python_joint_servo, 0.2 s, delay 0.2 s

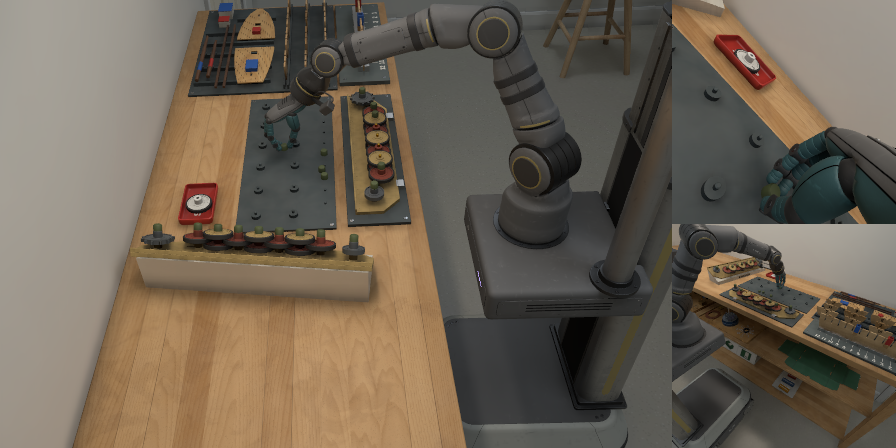R joints 52 26 37 91 -3 33 -22, 562 -149 857, 0 0 -100, 100 2 0, 9, tips 13 28 104, 20 50 105, 6 49 106. Torso joints 384. Base. Camera 427 983 1673, 2 -73 -68, -100 0 -4
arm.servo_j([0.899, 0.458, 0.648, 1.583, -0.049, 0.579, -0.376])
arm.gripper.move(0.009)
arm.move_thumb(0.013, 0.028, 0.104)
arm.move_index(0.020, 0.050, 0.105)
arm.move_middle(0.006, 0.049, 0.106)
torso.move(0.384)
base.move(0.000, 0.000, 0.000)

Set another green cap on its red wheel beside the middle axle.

arm.servo_j([1.403, 0.114, 0.907, 1.892, 0.382, 0.653, -0.789])
arm.gripper.move(0.000)
arm.move_thumb(0.012, 0.034, 0.103)
arm.move_index(0.020, 0.049, 0.105)
arm.move_middle(0.005, 0.045, 0.104)
